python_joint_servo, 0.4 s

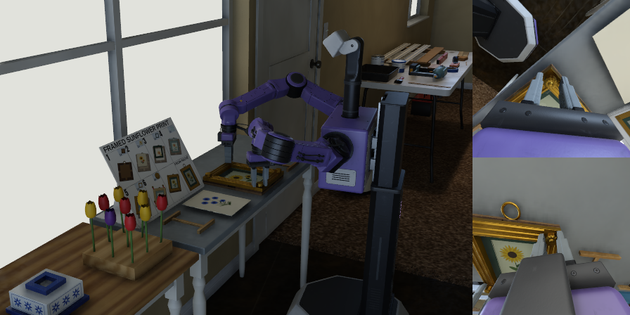R joints 118 9 59 75 99 89 -163, 546 -15 48, 0 0 -100, 18 -98 0, 24. L joints 130 62 59 137 76 98 161, 347 192 45, 0 0 -100, 85 53 1, 34. Torso joints 572. Base. Camera -247 2170 881, 31 -89 -34, -94 -33 0
right.servo_j([2.055, 0.151, 1.024, 1.308, 1.725, 1.549, -2.842])
right.gripper.move(0.024)
left.servo_j([2.267, 1.087, 1.036, 2.395, 1.328, 1.703, 2.818])
left.gripper.move(0.034)
torso.move(0.572)
base.move(0.000, 0.000, 0.000)

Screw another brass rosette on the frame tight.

right.servo_j([2.061, 0.143, 1.005, 1.304, 1.748, 1.531, -1.893])
right.gripper.move(0.013)
left.servo_j([2.313, 1.070, 0.986, 2.391, 1.355, 1.675, 1.890])
left.gripper.move(0.013)
